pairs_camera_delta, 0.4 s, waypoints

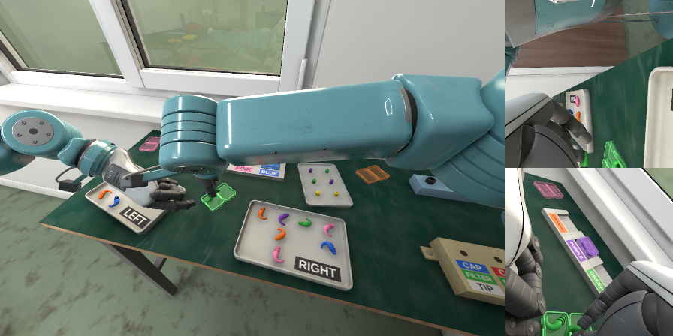R -87 46 394, 1 74 67, -13 -66 74, 0, tips 15 38 124, 16 57 125, 7 44 66. L -156 55 388, 50 21 84, -70 -48 53, 40, tips 15 -9 124, 15 -85 126, 7 -44 74. Base. Camera 357, 0 -74 -68

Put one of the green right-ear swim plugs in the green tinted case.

R: position x=+0 y=+6 z=+5 rotation rx=+0.2 ry=-0.2 rz=+0.2 thumb thumb_x=+0 thumb_y=+7 thumb_z=-2 index index_x=+1 index_y=-6 index_z=-2 middle middle_x=+0 middle_y=+0 middle_z=+0 | L: position x=+0 y=+0 z=+0 rotation rx=-0.1 ry=-0.1 rz=+0.1 grip=-1 thumb thumb_x=+0 thumb_y=+0 thumb_z=+0 index index_x=+0 index_y=+0 index_z=+0 middle middle_x=+0 middle_y=+0 middle_z=+0 | base forward=+0 left=+0 turn_left=+0.0
